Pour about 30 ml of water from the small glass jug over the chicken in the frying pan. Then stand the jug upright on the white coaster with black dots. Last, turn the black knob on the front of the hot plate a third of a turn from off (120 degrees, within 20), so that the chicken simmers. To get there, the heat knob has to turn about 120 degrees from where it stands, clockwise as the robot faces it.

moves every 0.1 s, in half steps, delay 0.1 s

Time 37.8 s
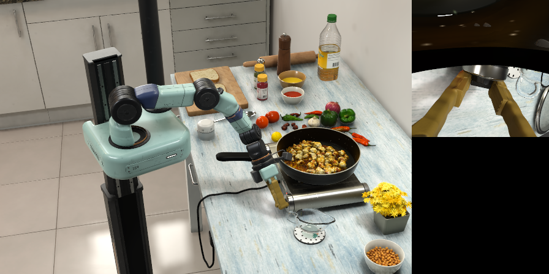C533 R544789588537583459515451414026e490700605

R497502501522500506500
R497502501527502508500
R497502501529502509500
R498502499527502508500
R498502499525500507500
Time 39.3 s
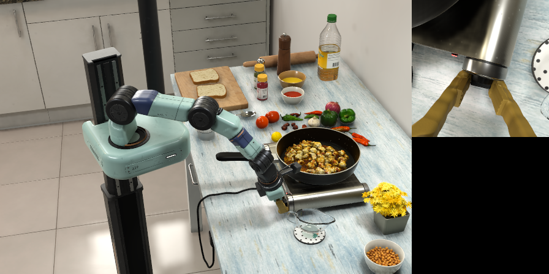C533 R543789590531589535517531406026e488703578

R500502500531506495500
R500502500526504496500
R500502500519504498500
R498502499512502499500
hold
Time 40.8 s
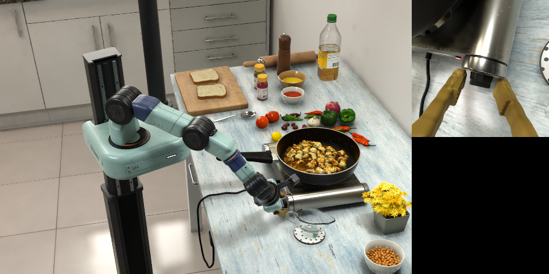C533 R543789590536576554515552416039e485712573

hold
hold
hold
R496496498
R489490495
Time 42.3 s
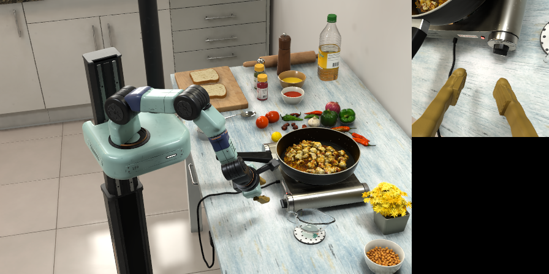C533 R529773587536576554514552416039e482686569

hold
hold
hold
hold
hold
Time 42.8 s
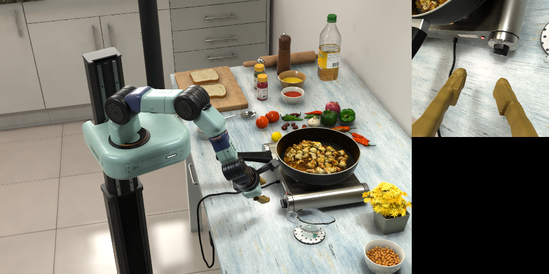C533 R529773587536576554515552416039e482686569

hold
hold
hold
hold
hold
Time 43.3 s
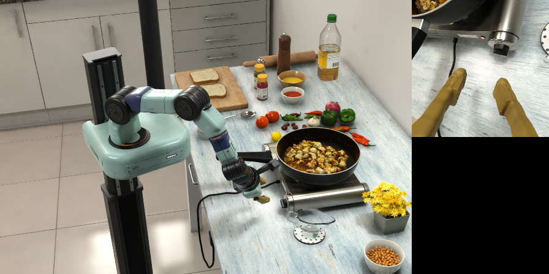C533 R529773587536576554515552416039e482686569

hold
hold
hold
hold
hold
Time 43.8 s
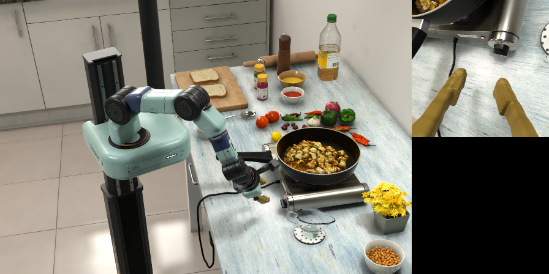C533 R529773587536576554515552416039e482686569

done
